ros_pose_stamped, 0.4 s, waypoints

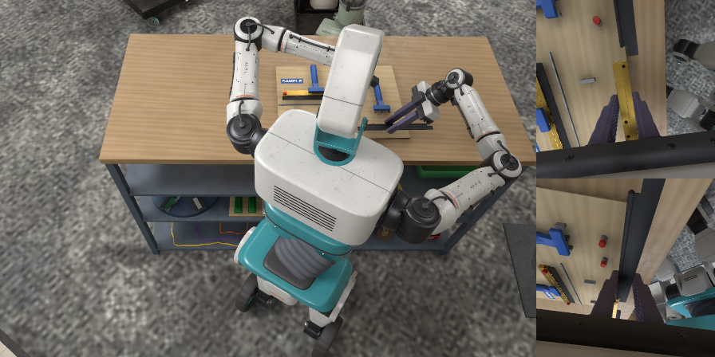R 474 -51 83, -31 49 -81, -84 -55 -1, 25. L 389 110 89, -1 0 -100, -83 -55 1, 24. Base. Camera -539 -177 1206, 46 27 -84, 53 -85 2
right_pose: {position: {x: 0.4738, y: -0.0514, z: 0.0828}, orientation: {x: -0.839, y: 0.451, z: 0.266, w: 0.150}}
right_gripper: {position: 0.0255}
left_pose: {position: {x: 0.3889, y: 0.1095, z: 0.0885}, orientation: {x: 0.881, y: -0.473, z: -0.002, w: 0.003}}
left_gripper: {position: 0.0243}
base: {forward: 0.0000, left: 0.0000, turn_left: 0.000}

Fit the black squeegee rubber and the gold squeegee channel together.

right_pose: {position: {x: 0.4664, y: -0.0384, z: 0.0814}, orientation: {x: -0.842, y: 0.445, z: 0.263, w: 0.154}}
right_gripper: {position: 0.0001}
left_pose: {position: {x: 0.3887, y: 0.1090, z: 0.0891}, orientation: {x: 0.881, y: -0.473, z: -0.003, w: 0.002}}
left_gripper: {position: 0.0000}
